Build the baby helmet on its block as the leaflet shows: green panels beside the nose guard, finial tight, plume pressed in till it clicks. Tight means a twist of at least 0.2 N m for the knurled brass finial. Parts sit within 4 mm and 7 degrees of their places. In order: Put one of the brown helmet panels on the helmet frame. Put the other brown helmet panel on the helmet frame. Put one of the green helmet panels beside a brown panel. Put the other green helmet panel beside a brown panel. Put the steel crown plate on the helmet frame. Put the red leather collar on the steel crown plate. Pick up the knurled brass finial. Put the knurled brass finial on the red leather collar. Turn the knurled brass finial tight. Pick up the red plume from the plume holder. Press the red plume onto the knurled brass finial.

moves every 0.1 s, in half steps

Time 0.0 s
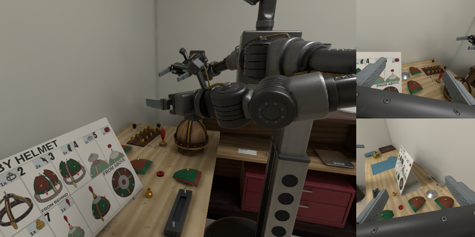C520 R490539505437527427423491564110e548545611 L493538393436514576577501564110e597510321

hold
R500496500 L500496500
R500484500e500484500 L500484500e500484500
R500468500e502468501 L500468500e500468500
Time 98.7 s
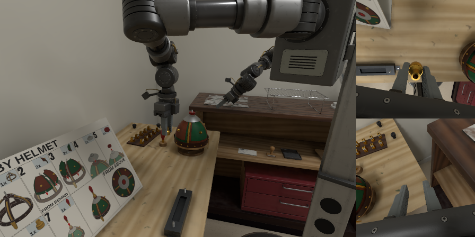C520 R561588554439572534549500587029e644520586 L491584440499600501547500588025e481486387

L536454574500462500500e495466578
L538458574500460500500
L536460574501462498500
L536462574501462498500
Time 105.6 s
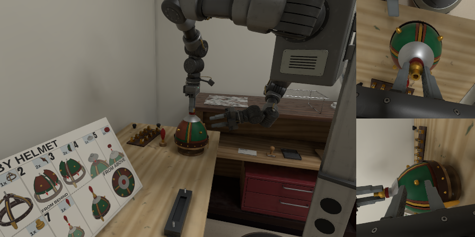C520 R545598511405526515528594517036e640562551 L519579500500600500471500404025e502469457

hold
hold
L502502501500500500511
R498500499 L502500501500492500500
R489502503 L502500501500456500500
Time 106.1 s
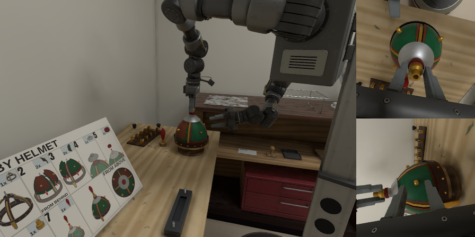C520 R544598511405526515529594517036e640562551 L520579500500600500476500403036e502469457

R477506506499498502500 L502498501500414500500
R469508505 L500500500501392498500
R470508503 L500500500501386498500
R476506503 L499500498500386500500
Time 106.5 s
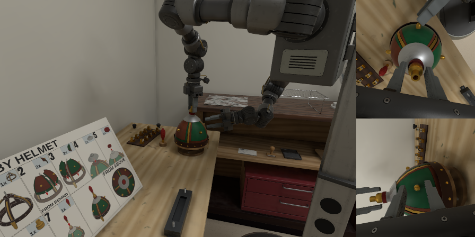C520 R538600512404525514528595517036e637561550 L520579500500600500549500413036e499474455

R482504503 L500500500500386500500
R489502503 L502500501500386500500
R494502500 L502500501500386500500e495520494
L500500500500384500500
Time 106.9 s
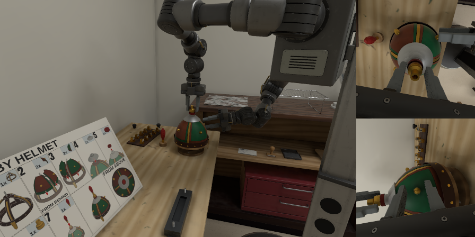C520 R536600512404525514528595517036e635561550 L520579500500600500594500465036e497479453

L500500500500384500500
L501500498500386500500
L501500498500386500500
L500500500500384500500
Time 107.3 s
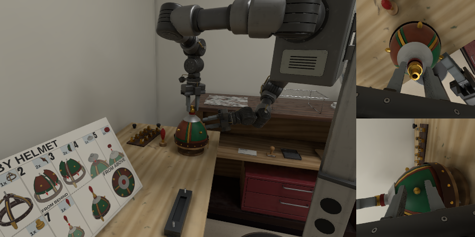C520 R536600512404525514528595517036e635561550 L520579500501600500584499554036e496484451

L500500500500384500500e498512499
Re501500498 L500500500500386500500e501496502
Re493496502 L500500500500388500500
L502500501500388500500e501498502
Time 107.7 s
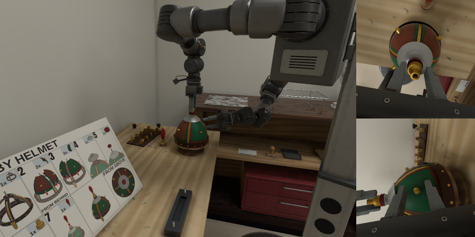C520 R536600512404525514528595517036e635561550 L520579500500600500520500598036e495485450

L500500500500386500500e501500504
R500500500 L500498500500386500500e500500500
L501502498500384500500e500500500
L500500500500384500500
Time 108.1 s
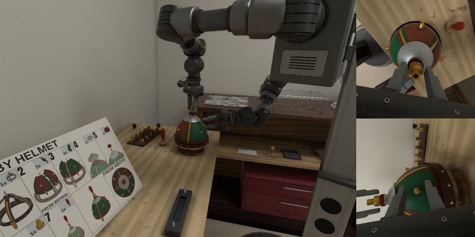C520 R536600512404525514528595517036e634561551 L520579500500600500451500587036e496485451

L500500500500386500500e501496502
L500500500500386500500e502494501
L500498500500386500500
L501500498501384498500e497502495
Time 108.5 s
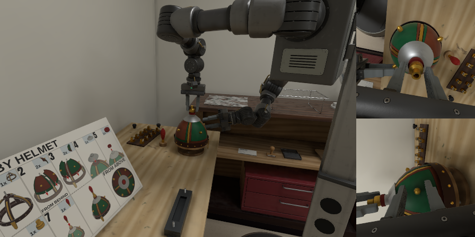C520 R536600513404525514528595517036e634560550 L520579500500600500401500514036e496486451

L501502498501392498500
L500500500500432500500
hold
L500498500500496500500
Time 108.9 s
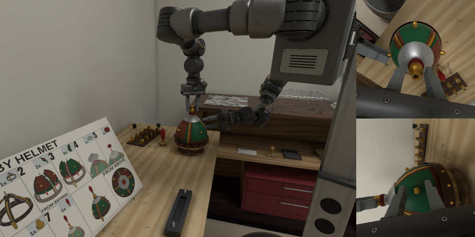C520 R536600512404525514528595517036e634560550 L520579500500600500404500474036e495487450

R500500500500500500472 L500500500500500500477
L500500500
hold
hold
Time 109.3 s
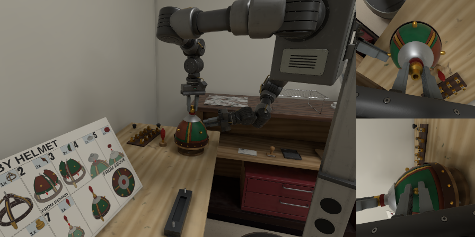C520 R536600512404526514528595517012e634560550 L519579500500600500404500473025e495487450

hold
hold
R500500500500500500495 L502500501500508500500
L502500501500542500500e503486505
L502502501500582500500
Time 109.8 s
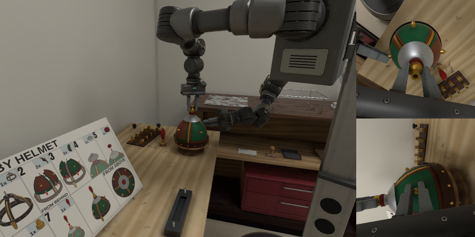C520 R536600512404525514528595517011e634560550 L519579500500600500401500485025e496486451

L502502501500604500500
L502504501500608500500e504480507
L500504500500608500500
L500504500500608500500
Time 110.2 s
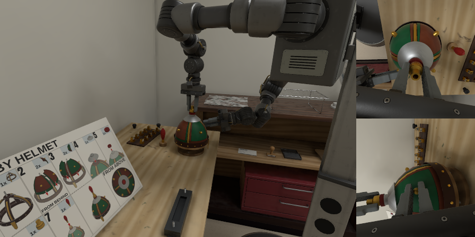C520 R536600512404526514528595517011e634560550 L520579500500600500417500556025e497481452

L500504500500610500500e509474511
L500504500499610502500
R500500500 L500504500499608502500
L500504500500606500500
